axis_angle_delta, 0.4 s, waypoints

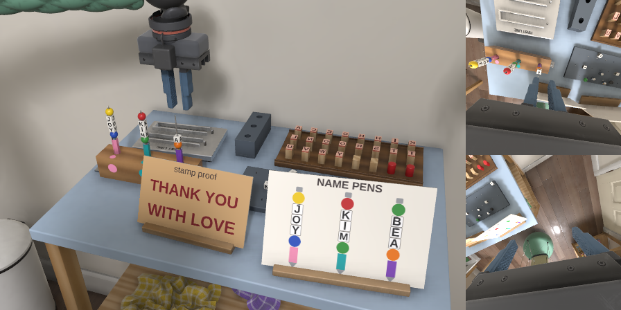R 717 -254 328, 0 0 -100, 0 -100 0, 110. L 746 307 184, 0 -1 -100, 20 -98 1, 19. Camera 154 -184 553, 71 46 -54, 52 -85 -3

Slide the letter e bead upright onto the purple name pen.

right position: 0.2 -0.1 -0.1; rotation: 0.88 0.41 0.24 0.1
left position: 4.6 -7.4 -3.4; rotation: 0.02 0.04 -1.00 9.7
